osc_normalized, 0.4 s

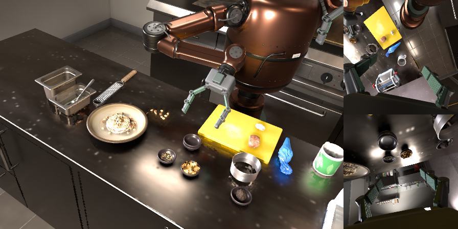R 526 -512 161, 55 -59 -60, 73 68 -1, 120. L 551 -97 452, 0 0 -100, 0 100 0, 138. Camera 1285 -850 835, -74 23 -63, 22 97 8

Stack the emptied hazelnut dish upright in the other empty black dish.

[0.003, 0.003, 0.014, 0.000, 0.000, 0.000, -0.74, 0.000, 0.000, 0.000, 0.000, 0.000, 0.000, -1.00]
